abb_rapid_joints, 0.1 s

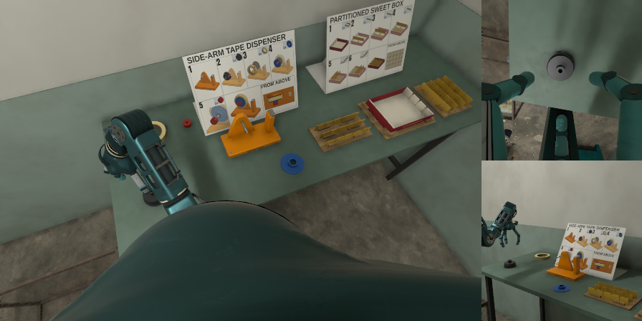R joints -24 22 107 35 -104 137, 440 229 156, 0 0 -100, -11 -99 0, 88, tips 0 -52 153, 45 26 152, -45 26 152. Torso joints 715. Base. Camera 94 -12 792, 47 -9 -88, -18 -98 0
MoveAbsJ [-24.3,22.2,107.5,34.6,-103.6,136.8], vmax, fine, tool0;
g_MoveTo 87.7;
Set_thumb [0.0,-52.2,152.7];
Set_index [45.2,26.1,152.4];
Set_middle [-45.2,26.1,152.4];
Set_torso [715.2];
Set_base [0.0,0.0,0.0];

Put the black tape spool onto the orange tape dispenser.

MoveAbsJ [-24.3,22.7,108.0,34.8,-104.4,137.4], vmax, fine, tool0;
Set_thumb [0.0,-51.9,152.8];
Set_index [44.5,26.1,152.5];
Set_middle [-44.6,26.1,152.5];
Set_torso [689.9];
